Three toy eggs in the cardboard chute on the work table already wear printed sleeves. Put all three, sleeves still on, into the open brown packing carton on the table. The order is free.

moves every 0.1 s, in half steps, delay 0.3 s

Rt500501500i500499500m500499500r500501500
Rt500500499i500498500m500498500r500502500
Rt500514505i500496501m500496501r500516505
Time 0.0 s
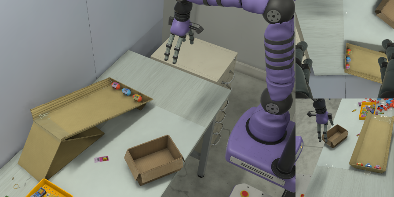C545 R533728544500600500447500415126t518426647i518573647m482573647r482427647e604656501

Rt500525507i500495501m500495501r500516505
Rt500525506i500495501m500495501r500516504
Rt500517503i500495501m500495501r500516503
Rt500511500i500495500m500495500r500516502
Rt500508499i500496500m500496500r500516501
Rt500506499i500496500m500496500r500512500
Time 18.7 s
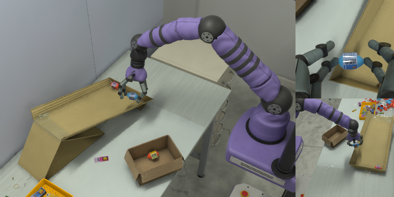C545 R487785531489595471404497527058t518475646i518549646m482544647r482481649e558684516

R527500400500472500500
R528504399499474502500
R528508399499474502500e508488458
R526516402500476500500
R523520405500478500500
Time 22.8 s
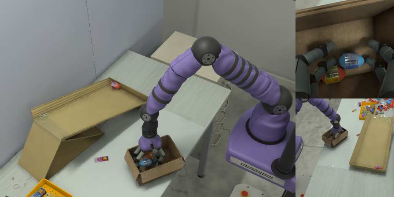C545 R504817468502597475403495474058t518475646i518549646m482550647r482475647e550688490

R500474500
R500446500
R499422502
R499412508e545452492
R491412529500506500500
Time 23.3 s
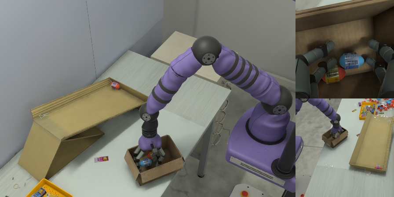C545 R503814468502597475403495474058t518475646i518549646m482550647r482476647e553685490

R483422552498512499500
R475440574498516499500
R472458586497518501500
R471470590497522501500
R469480594499524502500
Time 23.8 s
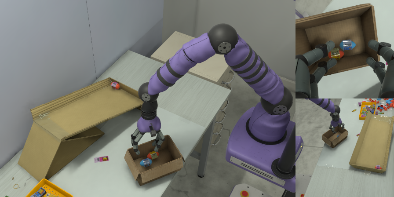C545 R501792477500597475402495480058t518475646i518549646m482550647r482476647e563675493

R468488595499524502500
R468492595497524501500
R467498597497526501500
R466502595499526502500
R466506595499528502500
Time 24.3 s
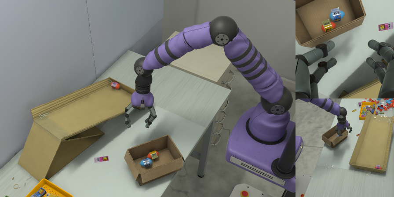C545 R493785502493596474400494502058t518475646i518549646m482550647r482476647e562677503

R468508595499528502500
R466512595498526504500
R467516593498526504500
R467518593499526502500e475546537
R465520592499526502500e475552537
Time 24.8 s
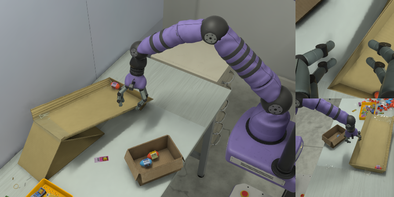C545 R484786526487596474403493525058t518475646i518549646m482550647r482476647e558683512

R466526590500526504500e477556542
R468530591500524504500
R468532586499522502500
R469536580499520502500
R473536571501516503500
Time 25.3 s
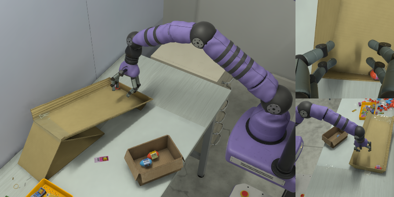C545 R474793554478595478414491550058t518475646i518549646m482550647r482476647e550701527

R478532558501512503500
R485528544501508503500
R490522533501506503500
R493512516
hold
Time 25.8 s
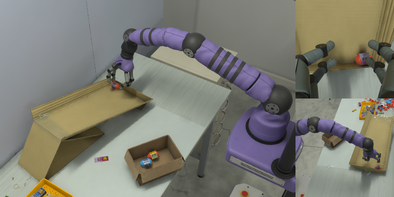C545 R467801573474595481422491562058t518475646i518549646m482550647r482476647e547718536

R500498500500500500500
hold
hold
Rt500509500i500508500m500509500r500509500
Rt500517498i500505501m500506501r500513497
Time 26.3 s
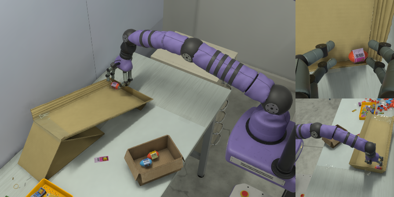C545 R465804577473594482423490564058t518475646i518549646m482550647r482476647e546725539

Rt500517497i500505501m500505501r500513497
Rt500517496i500504501m500505501r500513496
Ri500505501m500505500r500511497
Rt500506498i500505500m500506499r500511496
Ri500505500m500506499
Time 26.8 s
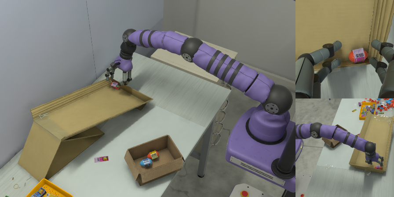C545 R466804577473594482423490564048t518490645i518555647m482556648r482487645e546725539

Ri500505500m500505500r500504499
Ri500505500m500504500
Ri500505500m500504500
Ri500505499m500504499
Ri500505499m500505499
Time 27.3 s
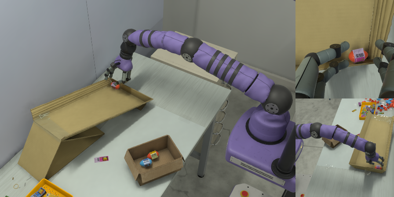C545 R466804577473594482423490564047t518501642i518565648m482566647r482501641e546725539

R500502500i500505499
R499514502503496499500m500502500
R496528505503492497500
R497534503503492497500
R500534500503494497500
R501528498503496499500
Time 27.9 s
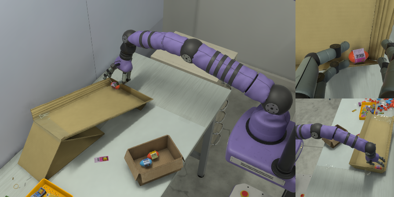C545 R465806577474595482422490562055t518501642i518573647m482573646r482501641e546726539

R503524497
R505518498
R506512496
R503508497
Rm500501500
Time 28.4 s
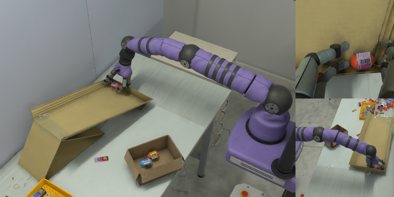C545 R466815577476596483419490558056t518501642i518573646m482572647r482501641e545733540

hold
Rm500502499
Rm500500498
Rm500499499
Ri500499500
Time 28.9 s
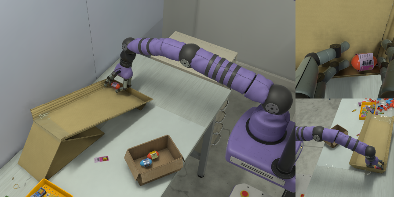C545 R466816577476596483420490559056t518501642i518573646m482572647r482501641e545732539

hold
hold
hold
hold
hold
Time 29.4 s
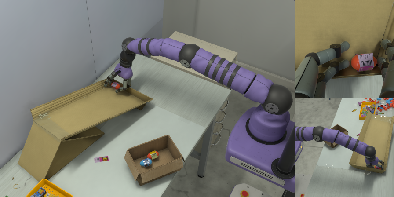C545 R466816577476596483419490559054t518501642i518572647m482571646r482501641e545733539

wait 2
Rm500493501
hold
Rm500493501
Rm500493501r500500499
Rm500491501
Rm500490501r500502498
Rm500489501r500504497
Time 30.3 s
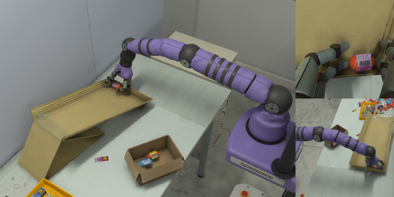C545 R466816577476596483419490559054t518501642i518572647m482566647r482500641e545733539

Rm500487501r500507496
Rm500486501r500510495
Rm500485502r500511495
Rr500510496
hold
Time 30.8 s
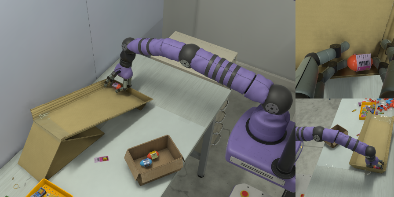C545 R466816577476596483419490558054t518501642i518572647m482561647r482498641e545733539

R500498500r500511495
R500490500r500512494
R500480500r500512493
R503468499r500513492
R503462499
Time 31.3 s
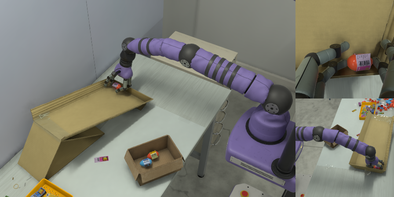C545 R466816577476596483419490559054t518501642i518572647m482561647r482498642e545733539

R503460497r500513492
R504462495
R503476497
Rr500512493
hold
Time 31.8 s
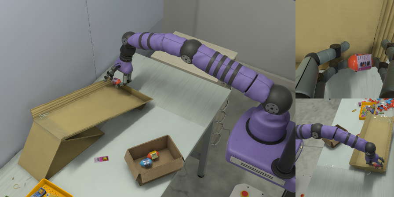C545 R467807577476596483420490559054t518501642i518572647m482562647r482499641e545727539

Rr500511494
R503496497
R512482479500496500500
R519466458500490500500r500511495
R529456436500484500500
